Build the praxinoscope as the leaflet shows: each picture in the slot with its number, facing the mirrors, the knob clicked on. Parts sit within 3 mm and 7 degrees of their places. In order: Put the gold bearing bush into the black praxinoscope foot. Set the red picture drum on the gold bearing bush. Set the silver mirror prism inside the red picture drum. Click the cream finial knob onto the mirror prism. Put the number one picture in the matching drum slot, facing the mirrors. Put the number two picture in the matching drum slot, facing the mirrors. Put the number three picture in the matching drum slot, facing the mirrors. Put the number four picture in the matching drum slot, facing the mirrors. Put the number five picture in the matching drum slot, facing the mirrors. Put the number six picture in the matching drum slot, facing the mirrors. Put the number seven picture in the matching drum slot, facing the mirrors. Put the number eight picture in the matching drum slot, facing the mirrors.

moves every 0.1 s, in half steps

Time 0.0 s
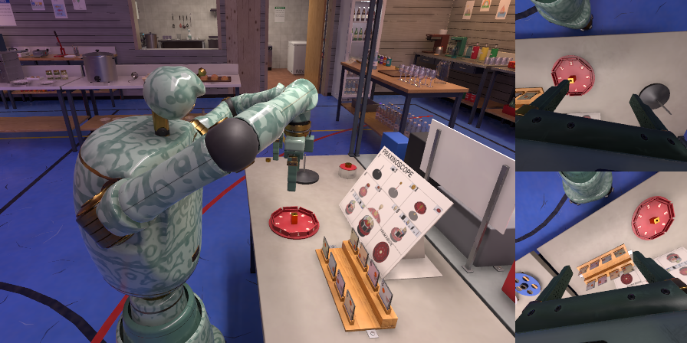C526 R525600445499600499519501598110e490550382 L521619538500600500519500598110e472587585

hold
R497492499 L497492499
R496476500e491476504 L497478499e500484500
R496462502e485460507 L497464499e499472498
R496460502499500498500e486456508 L497460499e499468498
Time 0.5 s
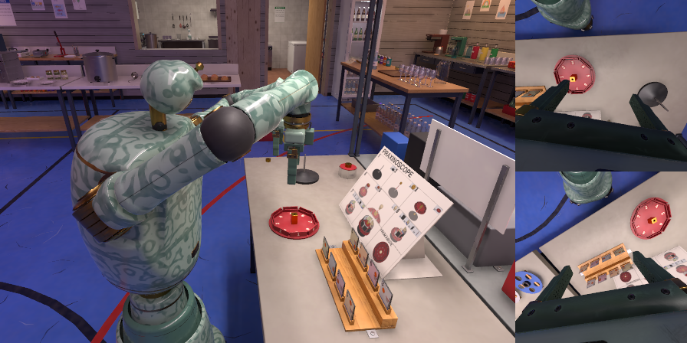C526 R525594445500600499519501598110e488545383 L520613538500600500519499598110e472584585

R500472500e492468506 L498470501e502478499
R504488498e496484502 L502488499e504496498
R504500498501500502500 Le504506498
hold
hold
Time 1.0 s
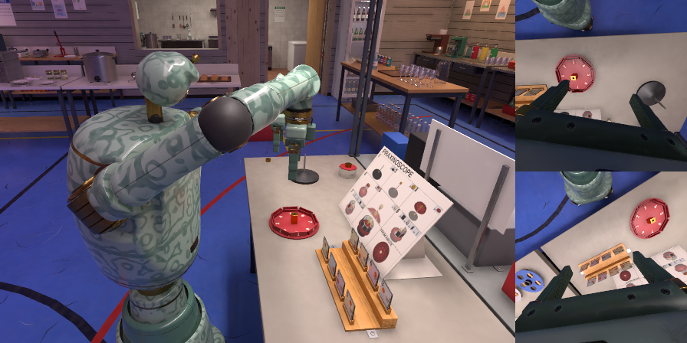C526 R525592445499600499519501598110e487541384 L521611538500600501519499598110e473582585

hold
R490494483500506500500 L489512509500508500460
R481492462500512500500 L481526522500520500460
R468490438500518500500 L465540535500530500460
R458486420500524500500 L453554547497540499486
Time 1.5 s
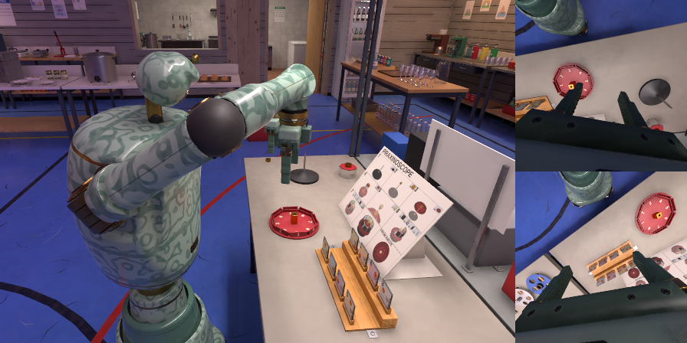C526 R520590435499600499529501596110e484540376 L515618544500600501535499594060e465583587

R451484406500528500500 L445566558499550498500
R447482397500530500500 L441572564499554498500
R447482392500532500500 L440576566500556500500e387518502
R447482390500532500500 L438576567502558499500e394532493
R445484391498532501500 L438576567502558499500e401540485
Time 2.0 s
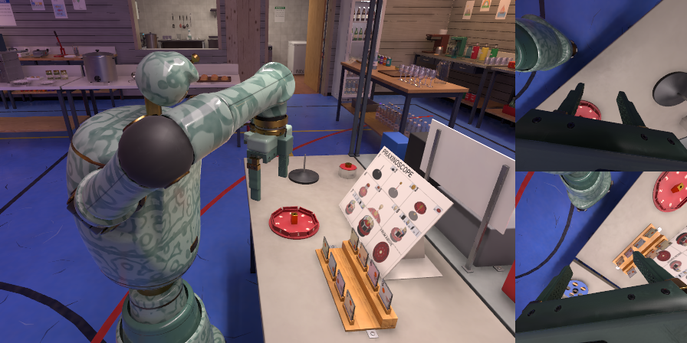C526 R506586407501600501555499583110e468539349 L499638561500600500577500564060e435587589

R446484393499532503500 L440574566500556500500e407550478
R446482393499534503500 L442572565500554500500
R447482392498534501500 L445568559502550499500
R447484392498532501500 L458554547502542499500
R447484392498532501500 L468538536502532499500e463540475
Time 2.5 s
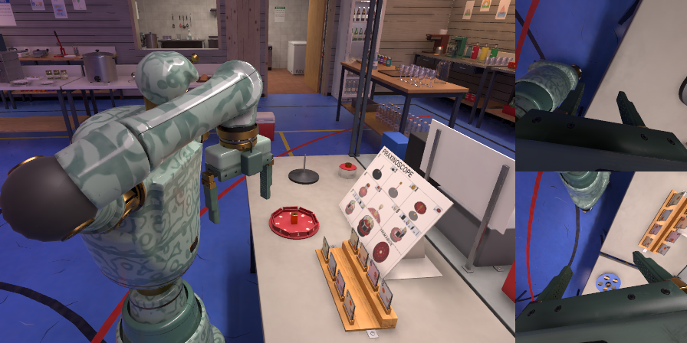C526 R492582379501600501578499563110e445545329 L486656576500600499597500525060e415599582

R447482392498532501500e420544453 L478526525502520499500
R447482392499532503500e429552459 L485518515503514501500
R451486399499530503500e434546470 L491508509
R456488412498528501500
R467488436498520501500 L501498502
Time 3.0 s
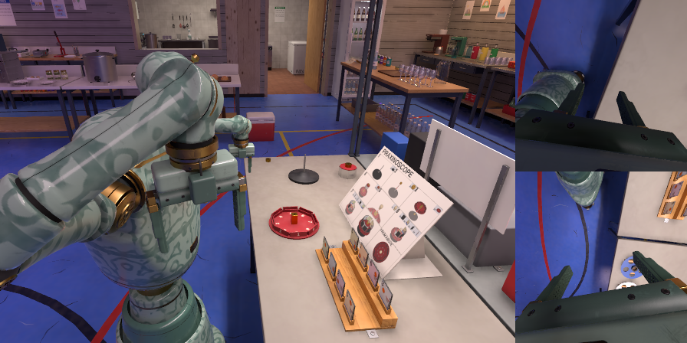C526 R479578353501600501592498540110e425557320 L483659579500600500599500516060e411604579

R479492457496512502500
R491496475496506502500
L500500500
hold
R498498501
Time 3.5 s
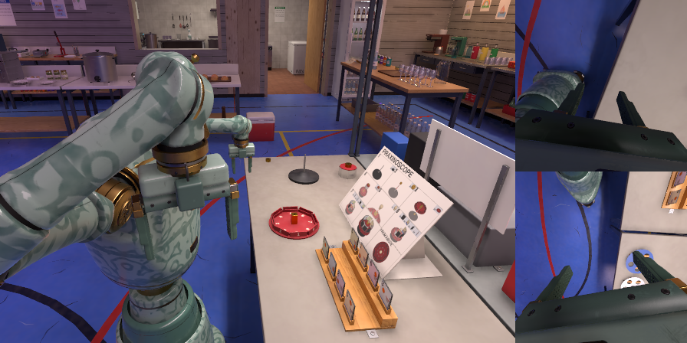C526 R477577349501600500593499536110e421559319 L483659579500600500599500517060e411604579

hold
hold
hold
B500504499
B500511498
B501518498
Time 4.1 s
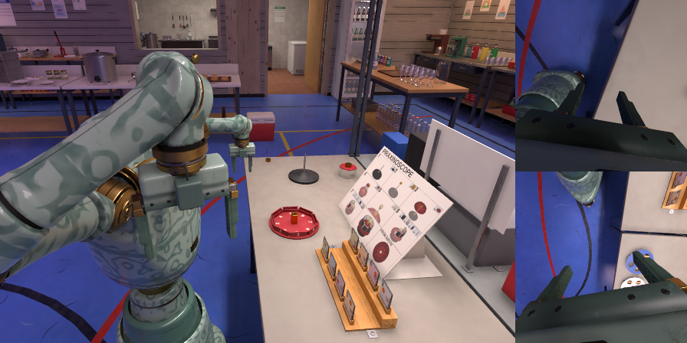C526 R477577350501600500593499536110e421559321 L484659581500600500599500516060e412604581

B501525497
B501532495
B502539494
B502544494
B502548493
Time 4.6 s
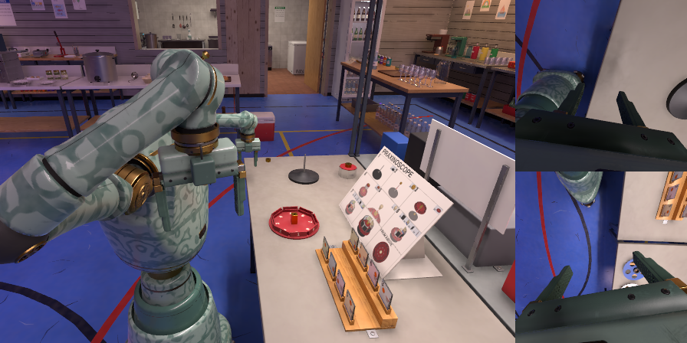C526 R479577368501600500594499534110e423559339 L490659598500600500599500515060e418604599

B502552492
B502554492
B502555492
B502556492
B502555492
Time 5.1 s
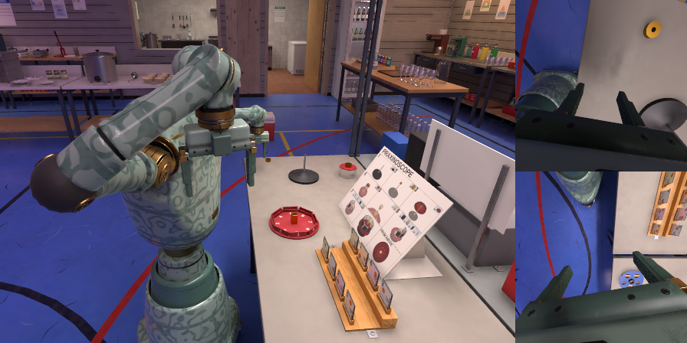C526 R483577394501600500595499531110e427559367 L501659624500600500599500512060e429604628

B503552493
B502549493
B502546493
B502540494
B501534495
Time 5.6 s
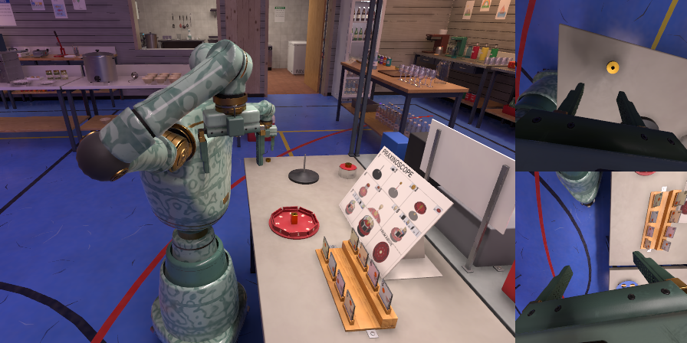C526 R488577418501600500596500529110e430559392 L512660647500600500600500509060e440604652

B501528496
B501521497
B500513499
hold
hold
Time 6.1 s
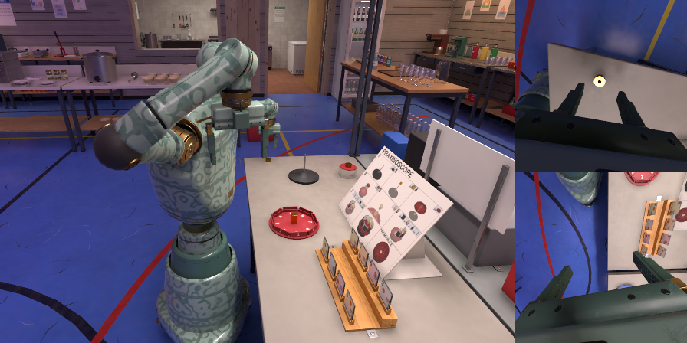C526 R490577427501600500596500528110e432559401 L515660656500600500600501508060e444604661

hold
hold
hold
hold
hold
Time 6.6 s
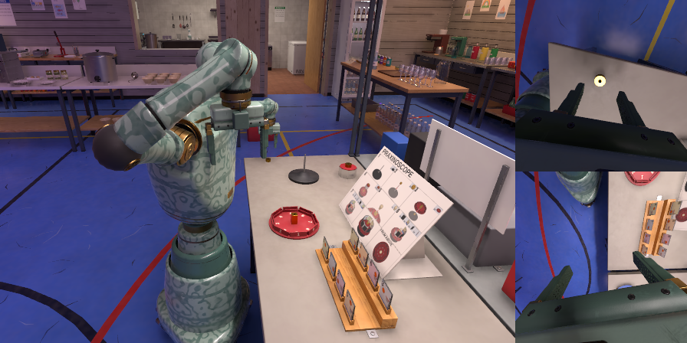C526 R490577426501600500596499528110e432559401 L515659655500600500600500508060e444604661

hold
hold
L498516495
L497532488
L499542492
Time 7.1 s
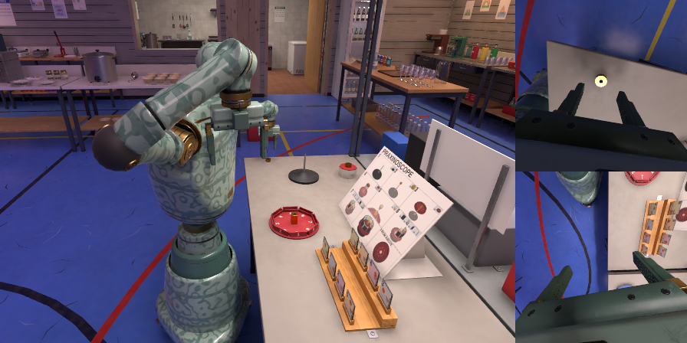C526 R490577426501600500596499528110e432559401 L515663654500600500600500508060e444606661

L498550496e504508498
L500552500e503498503
L500548500e507492506
L500538500e507490506
L500526500e502494504
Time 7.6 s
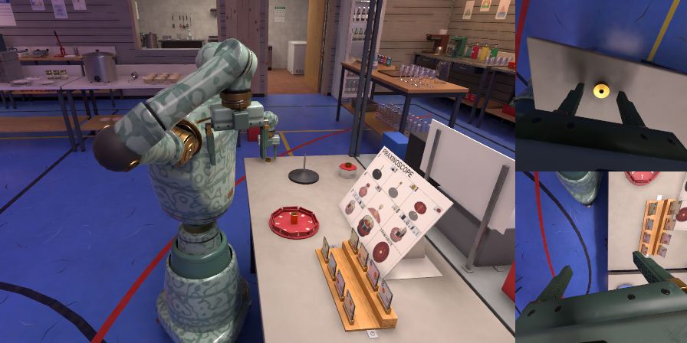C526 R490577426501600500596500528110e432559401 L515676653499600500600501508060e445605662

L498512501e501496502
hold
hold
hold
L500500500500500500460
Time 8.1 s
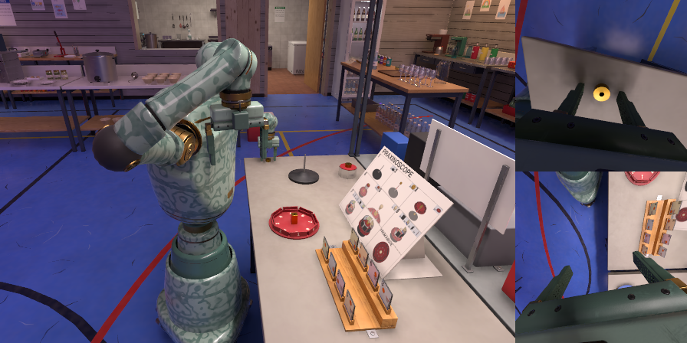C526 R490577426501600500596499528110e432559401 L515678653500600500600500508060e446605662

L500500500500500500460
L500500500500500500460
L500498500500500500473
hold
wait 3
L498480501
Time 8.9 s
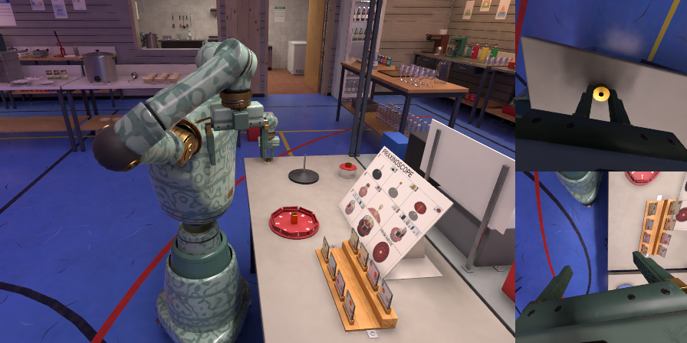C526 R490577426501600500596499528110e432559401 L515677653500600500600500508027e446605662

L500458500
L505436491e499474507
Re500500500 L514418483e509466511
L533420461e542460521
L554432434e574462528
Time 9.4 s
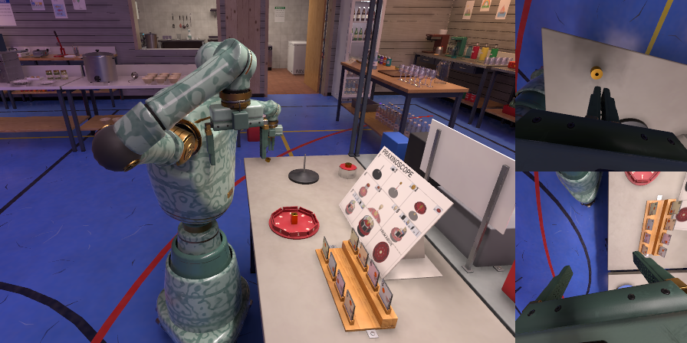C526 R490577426501600500596499528110e432559401 L520658647500600500600500508000e449597665

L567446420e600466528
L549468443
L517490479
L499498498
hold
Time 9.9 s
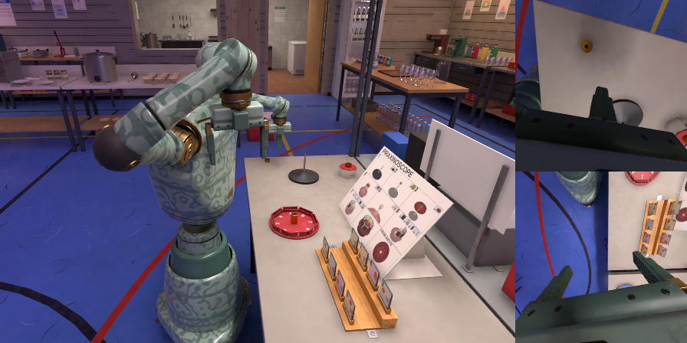C526 R490577426501600500596499528110e432559401 L528653638500600500600500508000e463592668

hold
L498502501500500500540
L488510512500500500540
L476522524500500500540
L462536537500500500523
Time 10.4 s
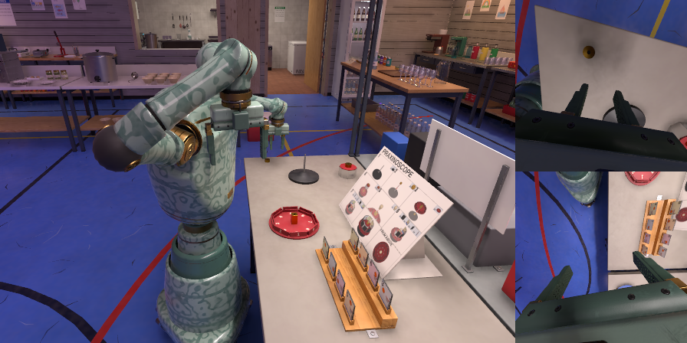C526 R490577426501600500596499528110e432559401 L524656641500600500600500508059e459592668

L453546547e433526482
L455544546e434532479
L463536539e448522482
L472526526
L481516517
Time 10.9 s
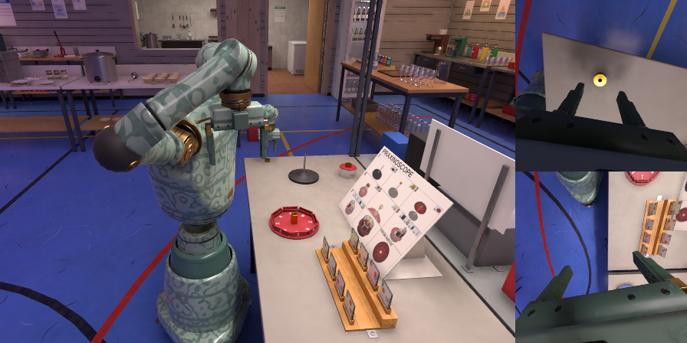C526 R490577426501600500596499528110e432559401 L514666651500600500600500508060e445598663

L491508509
hold
hold
L500498500
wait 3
L500514500499500498500
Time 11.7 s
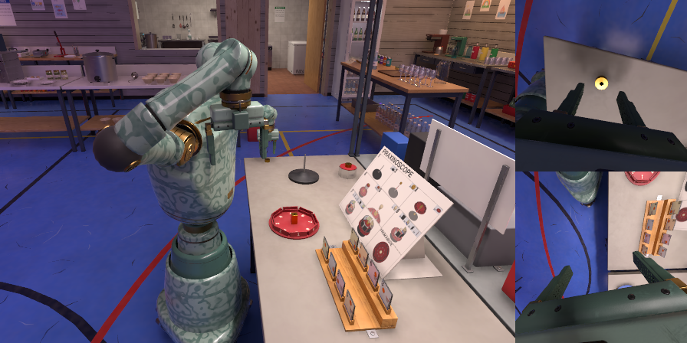C526 R490577426501600500596499528110e432559401 L514667652500600500600500508060e444598663

L500530500
L501538502e504520498
L501538502e505522496
L500532500e503518497
L500522500e501514497
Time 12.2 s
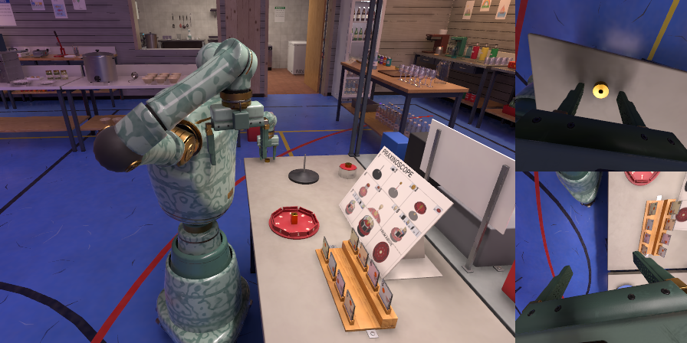C526 R490577426501600500596499528110e432559401 L514676652500600500600500508060e445603662

L500510500e499508498
hold
hold
hold
L500500500500500500460
L500500500500500500460
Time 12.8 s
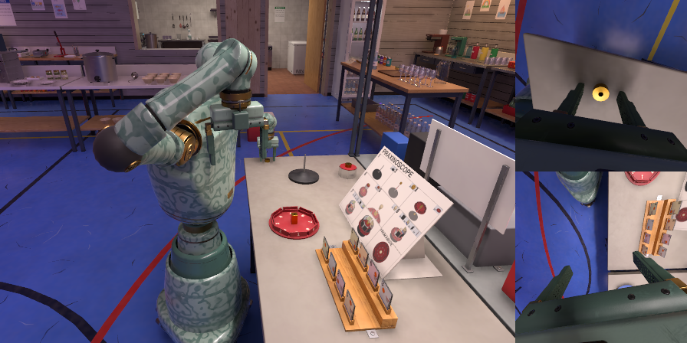C526 R490577426501600500596499528110e432559401 L514678652500600500600500508052e445604662

L500500500500500500460
L500500500500500500473
hold
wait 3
L500480500
L499458498
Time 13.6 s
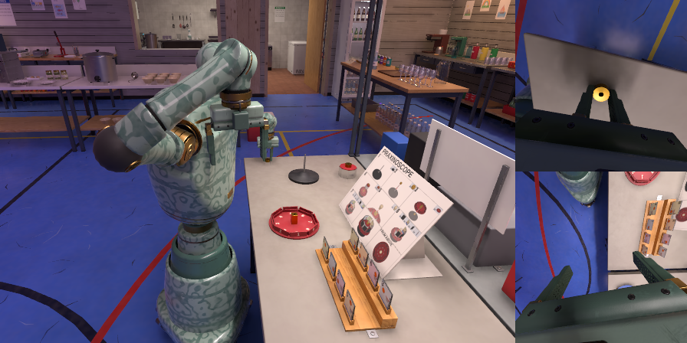C526 R490577426501600500596499528110e432559401 L514676652500600500600500508027e445603662

Re500500500 L503434492e498470505
L512418484e513466510
L535420460e542464521
L556432438e578462528
L571444423e607464529
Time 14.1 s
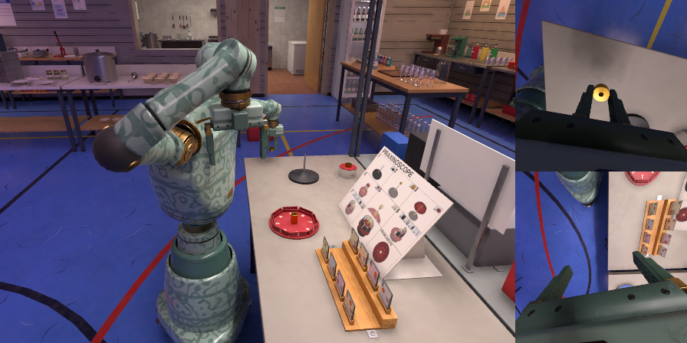C526 R490577426501600500596499528110e432559401 L521657644501600500600499508027e453594666

L575452414e621476520
L576456411
L576456411498502501500
L577458413
L577458413
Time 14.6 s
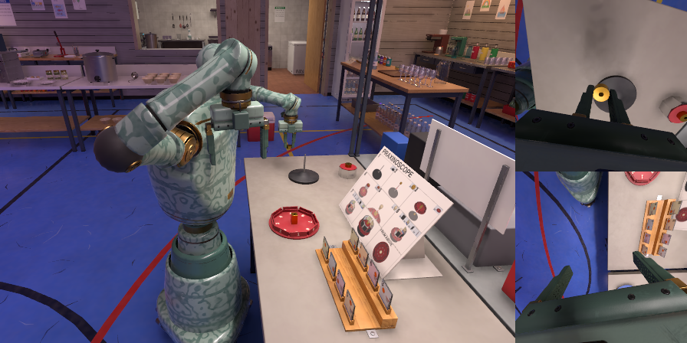C526 R490577426501600500596500528110e433559401 L542645621500600500600500508027e487587667

L574458416
L570464421e607480461
L554490439e580482462
L535514460
L516526482
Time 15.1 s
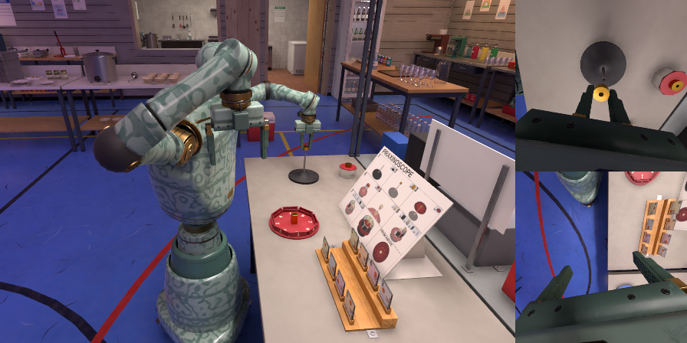C526 R490577426501600500596499528110e432559401 L558640602500600500600500508027e512584658

L505524496
L501514502
L499504503
hold
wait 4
L499500503
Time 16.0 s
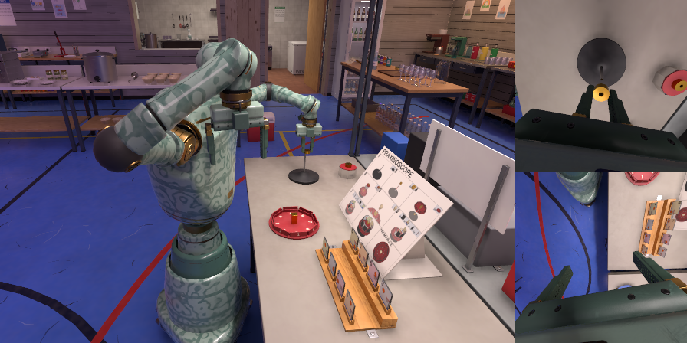C526 R490577426501600500596499528110e432559401 L559643602500600500600500507027e513585657

L497500508
L496500511
L496500511
L496500511
L497500512
